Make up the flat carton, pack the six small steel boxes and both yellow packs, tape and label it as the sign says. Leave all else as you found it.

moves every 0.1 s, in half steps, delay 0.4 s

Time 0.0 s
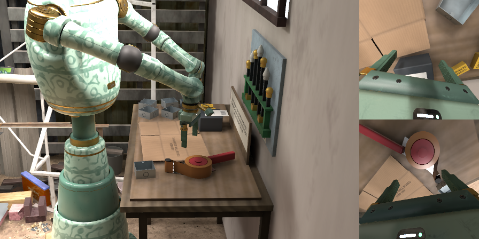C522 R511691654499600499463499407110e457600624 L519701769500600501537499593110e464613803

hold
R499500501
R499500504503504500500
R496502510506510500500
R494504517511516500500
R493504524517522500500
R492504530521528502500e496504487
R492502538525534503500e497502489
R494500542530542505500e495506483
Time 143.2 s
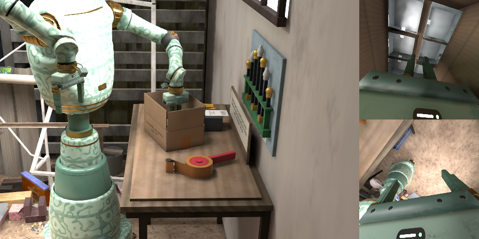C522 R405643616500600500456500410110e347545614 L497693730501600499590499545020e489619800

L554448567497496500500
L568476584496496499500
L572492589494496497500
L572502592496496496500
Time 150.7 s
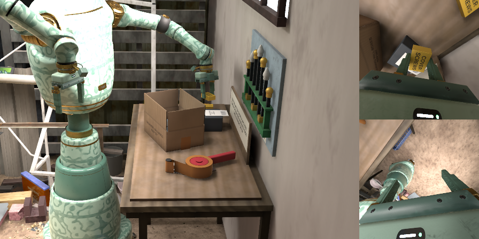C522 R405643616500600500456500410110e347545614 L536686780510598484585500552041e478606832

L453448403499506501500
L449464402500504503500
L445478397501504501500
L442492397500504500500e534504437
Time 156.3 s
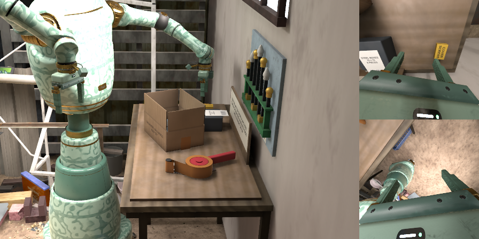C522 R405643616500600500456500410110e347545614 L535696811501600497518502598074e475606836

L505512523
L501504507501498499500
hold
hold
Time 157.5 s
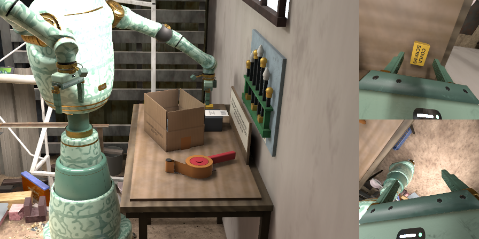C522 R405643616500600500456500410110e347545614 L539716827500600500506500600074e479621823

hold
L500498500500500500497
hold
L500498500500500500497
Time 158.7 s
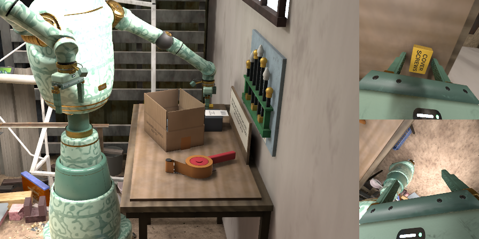C522 R405643616500600500456500410110e347545614 L539721827500600500506500600063e480626816

hold
L499500499500500500497
hold
L499498501500500500497
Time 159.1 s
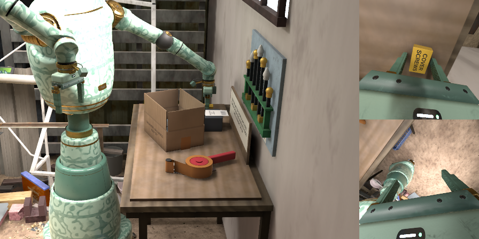C522 R405643616500600500456500410110e347545614 L539721827500600500506500600057e480626816

hold
L500500500500500500497
L500500500
L500498500500500500497
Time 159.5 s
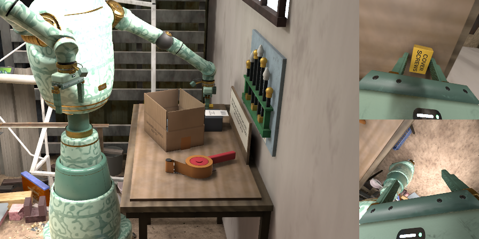C522 R405643616500600500456500410110e347545614 L539721826500600500506500600051e480626816

hold
L500500500500500500497
hold
L500500500500500500497
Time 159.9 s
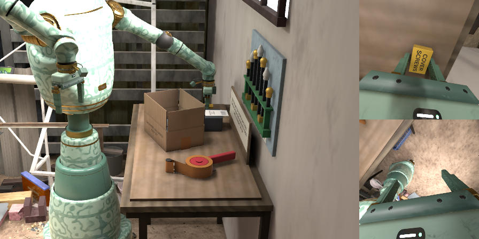C522 R405643616500600500456500410110e347545614 L539721826500600500506500600045e480626816

hold
hold
hold
hold
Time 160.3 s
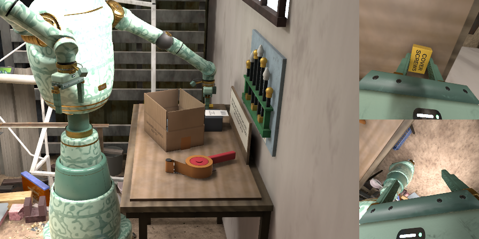C522 R405643616500600500456500410110e347545614 L539721827500600500506500600041e480626816

hold
L500496500
L499476499
L497452494500498500500
L488428479500496500500e485430573
L475414460500492500500e480420575
L461414443499488501500e478428563
L457420430499486501500
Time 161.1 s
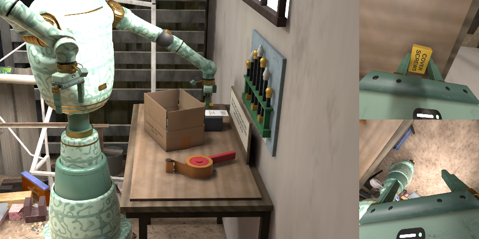C522 R405643616500600500456500410110e347545614 L539718826500600501506499600041e480624819

L459422426499484501500
L459422426499484501500
L459424426499484501500
L459424426500486503500
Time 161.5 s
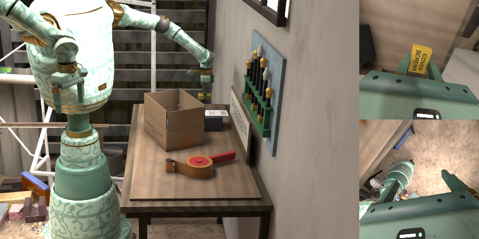C522 R405643616500600500456500410110e347545614 L534701816501600500499500600041e476608834

L457424424500486503500
L457428422499484501500
L455438416500484500500
L450450412501484501500
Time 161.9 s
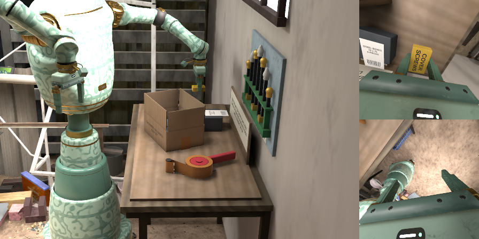C522 R405643616500600500456500410110e347545614 L525684800501600500487500599041e472600840

L448468406500484503500
L446484402499484501500
L444494402499484501500
L443500404500486500500e543510441
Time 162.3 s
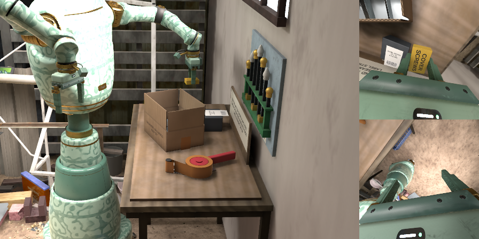C522 R405643616500600500456500410110e347545614 L514669781501600501475500597041e474597839

L445500406500486500500
L450500412500486500500
L461500432499490501500
L474500456499494501500
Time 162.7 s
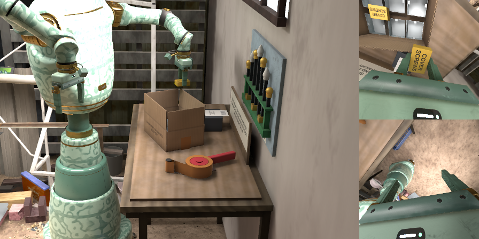C522 R405643616500600500456500410110e347545614 L503667762500600500465500593041e480599832

L486500480499496501500
hold
hold
L500498500
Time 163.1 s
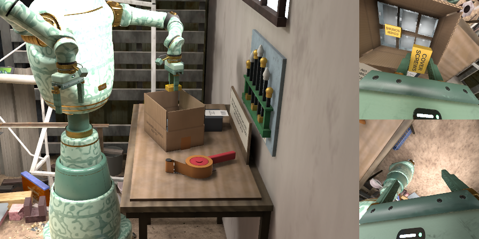C522 R405643616500600500456500410110e347545614 L494668745500600500457500590041e489602817

L500502500
L497522500499500501500
L497550500499500504500
L497580500497500506500
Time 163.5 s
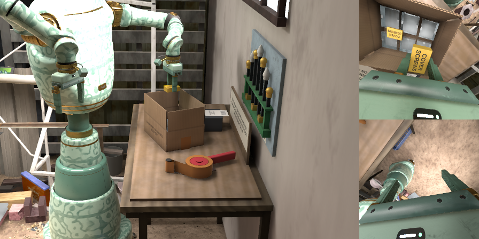C522 R405643616500600500456500410110e347545614 L493668744500600500456500590041e490602815

L497602500496500507500
L496612499494498508500
L496612499494498508500
L497594500
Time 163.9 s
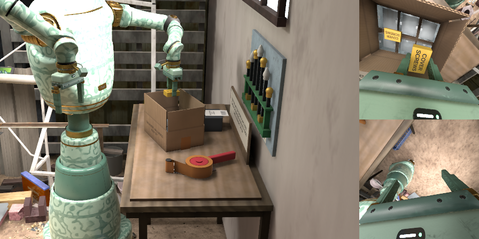C522 R405643616500600500456500410110e347545614 L492678743497600499456500590041e489608814

L499570501
L499548501
L500532500499500499521
L500516500
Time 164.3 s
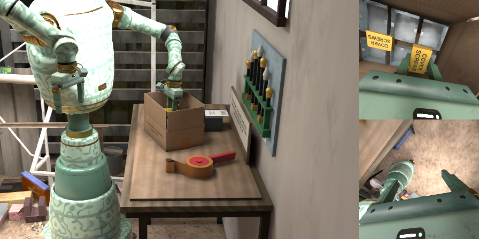C522 R405643616500600500456500410110e347545614 L491699743491600496455499589041e486617812

hold
hold
R501502501501500499500 L500494500
R507510504504500490500 L500474500
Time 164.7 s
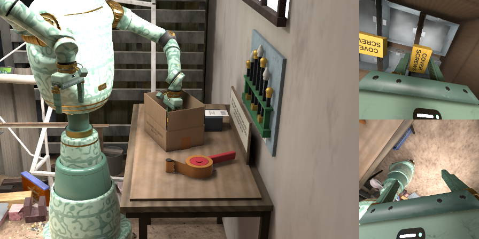C522 R405643616500600500456500410110e347545614 L491709744492600496455500589061e484623810

R517522509510500476500 L500448500
R531536517519502462500 L499420501
R545550526528502451500 L497396500
R560560536543502453500 L499384499501502501500
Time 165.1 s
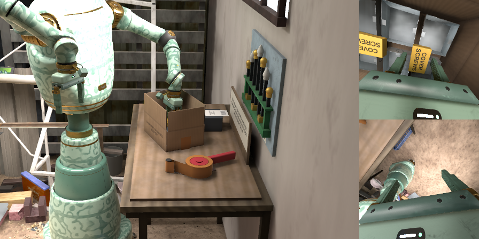C522 R406644616502600500456501410110e347545613 L491708744492600496455500589062e484623810

R571562542553502463500 L497386494501504501497
R576544532544500488500 L492412474500514500500
R572522517529498513500e533700485 L487436455501524499500
R564510508512498530500e564684497 L480452433501532499497
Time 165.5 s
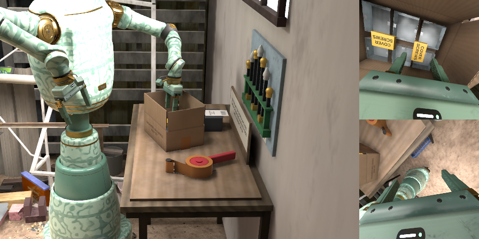C522 R415655622534591522460535415110e335567607 L491686743492600495455501589062e487612815

R551502504478500541500e605628499 L475466411501542496500
R537498503453502546460 L469478396500552494497
R524502505446506539460 L468484392499556496500
R514506506451508528460 L465484389499554496497
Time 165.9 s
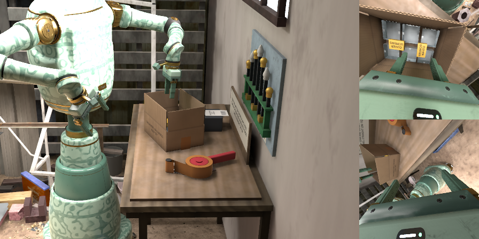C522 R429661627534584543460554426110e338596603 L489672736493600496467501594056e490607812

R507504504463506516468 L464482388500554494500
R504502501477504511500 L466484391499554493500
L468484395497552494500
L470486406499546496500
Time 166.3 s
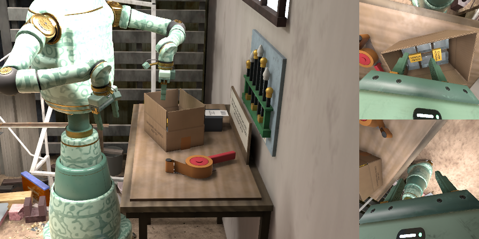C522 R437662628505599510447511416070e365616602 L482667711495600499510501600050e495606782

R497500500500500500500 L478488429499534496500
L487492455497520497497
L496496482499508499500
R500498503
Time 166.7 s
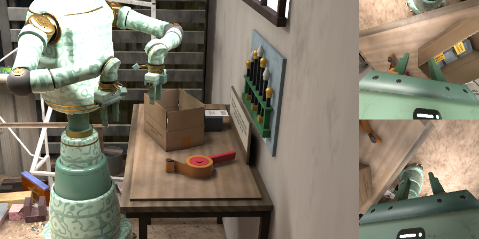C522 R438663628500600500445500416048e371616603 L474664688499600501546500589050e491605758

hold
hold
hold
hold
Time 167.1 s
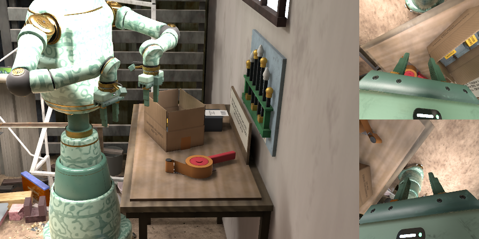C522 R438663628500600500445500416048e370616603 L473663682500600501555499584050e489605752

hold
hold
L499500501
hold
L500500503
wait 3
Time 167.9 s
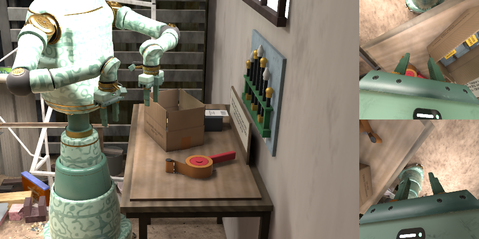C522 R437663628500600500445500416048e370616603 L473663682500600500554500584047e489605753

B500499504
B500498511
B500496521
B500494530
B501492539
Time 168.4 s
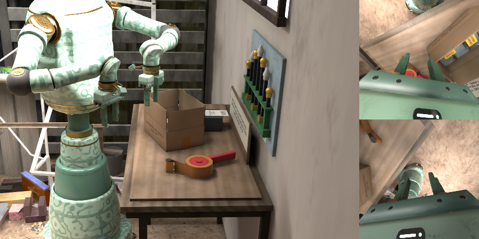C522 R438663628500600500445500416048e370616603 L473663683500600500554500584047e489605753

B501490547
B501489555
B501488562
B501487567
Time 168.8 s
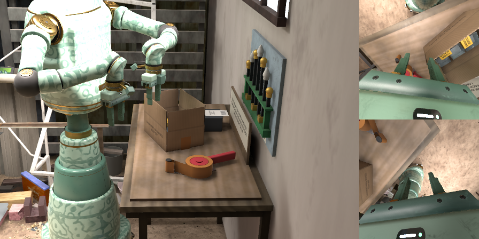C522 R444663630500600500451500413048e377616601 L475663687500600500548500588047e487605757

B502486572
B502485576
B502484579
B502484581
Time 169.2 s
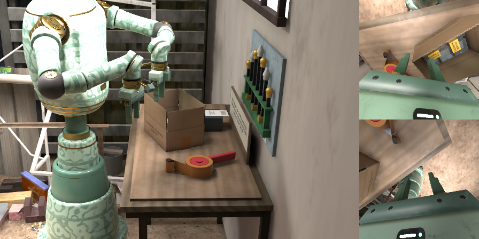C522 R462663639500600500470500405048e404616596 L481663701500600500530500595047e478605773

B502484582
B501484581
B501484579
B502485576
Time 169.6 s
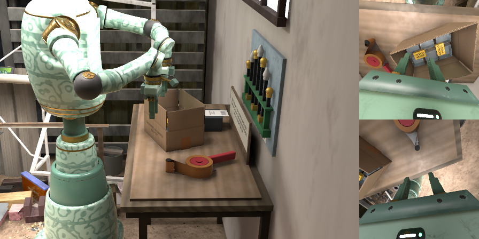C522 R480663653500600500493500400048e434616598 L484663718500600500506500600047e464605787

B502486572
B501487567
B501488561
B501489555
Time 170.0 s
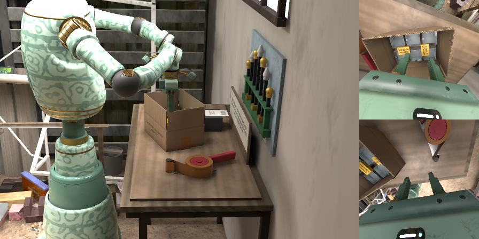C522 R493663670500600500514500401048e456616605 L483663734500600500485500599047e451605796

B501490547
B501492539
B500494530
B500496521
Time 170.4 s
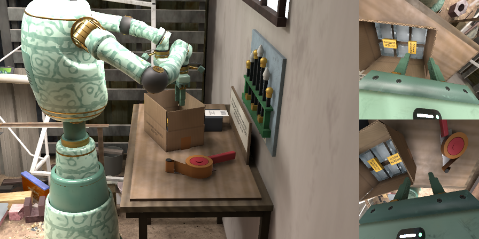C522 R502663689500600500535500406048e484616620 L479663749500600500464500593047e432605804

B500498512
hold
hold
hold
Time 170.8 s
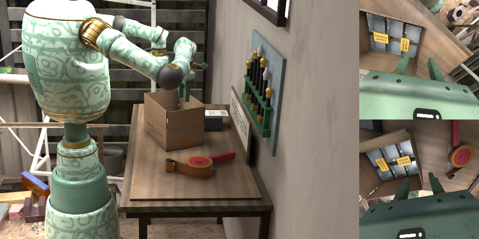C522 R505663698500600500544500410048e493616627 L476663756500600500455500589047e424605806

hold
R504532501500502500500 L514532503500502500500
R511566503500502500488 L528564503500504500500
R515574507500502500500 L530578499
R513564510 L524574493
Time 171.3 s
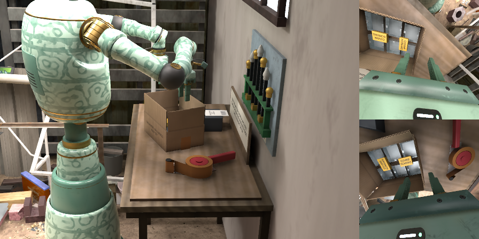C522 R505663699500600500545500411048e494616628 L476663756500600500455500589047e423605806

R500542517 L517552483499500499500
R490520524 L515526475
R485508528 L513510473
R485506528 L513506473
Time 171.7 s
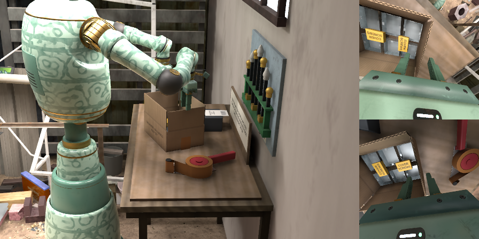C522 R508677700499600500544500410036e491623630 L482678756499600501456499590047e424614799

R484510532 L513510471
R481514535 L515514469499500499500
R483522534 L515520469493500496500
R484526529e490528527 L513524471485500493500
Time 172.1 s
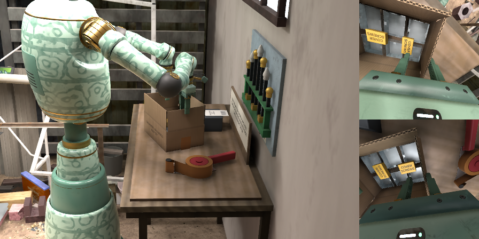C522 R506680705500600500544500410036e491626635 L485682751500600500456500590048e427616793

R487526524 L510526476473500487500
R488524520 L509526480463500482500
R490520518 L506524489455500480500
R490518518500500500506 L501524496451500475500
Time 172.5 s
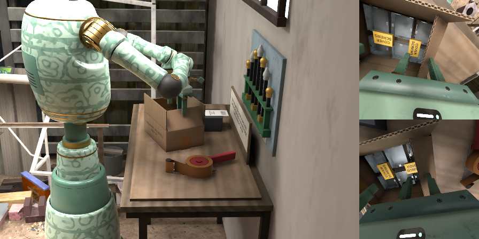C522 R503684712500600499544499410036e491631641 L488685745502600496456505590048e428619788

R487514521 L497522503449500474500
R485510525501500501521 L494520511452500477497
R484508529 L488524522459500481500
R485508531501500501526 L485528531469498485469
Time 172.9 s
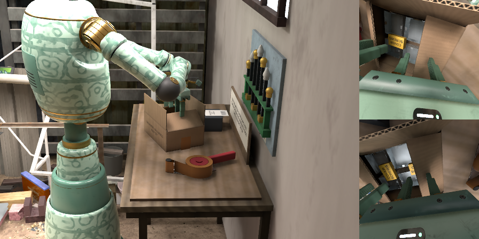C522 R501688716500600499544499410041e490634645 L489690742516593466460537583047e418630796

R484508532 L488522525479498490500
R485512531503500500522 L494510514487498493500
R485516528503500500500 L497504506
R490522521 L497504506500500500500
